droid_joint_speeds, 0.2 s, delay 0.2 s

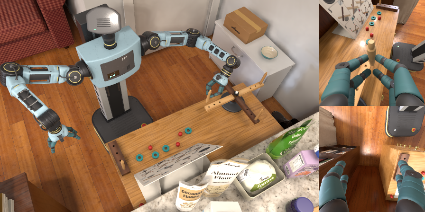R joints 35 119 -30 122 115 -84 -75, 322 -426 931, 0 0 -100, 0 100 0, 112, tips 19 -66 131, 19 66 131, -19 66 131, -19 -66 131. L joints 26 74 -18 79 119 -90 9, 464 402 861, 15 -69 -71, -98 -21 0, 12, tips 19 14 131, 19 -14 131, -19 -9 130, -19 10 130. Torso joints 567. Base. Camera 1011 -355 2087, -44 31 -84, 56 83 2

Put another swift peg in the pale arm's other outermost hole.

[0.01, 0.01, -0.01, 0.01, 0.00, 0.01, -0.01, 0.00, 0.000, 0.000, 0.000, 0.000, 0.000, 0.000, 0.000, 0.000, 0.000, 0.000, 0.000, 0.000, 0.27, -0.26, -0.13, -0.33, -0.22, -0.12, -0.11, 1.00, 0.000, 0.000, 0.000, 0.000, 0.000, 0.000, 0.000, 0.000, 0.000, 0.000, 0.000, 0.000, 0.000, 0.000, 0.000, 0.00]
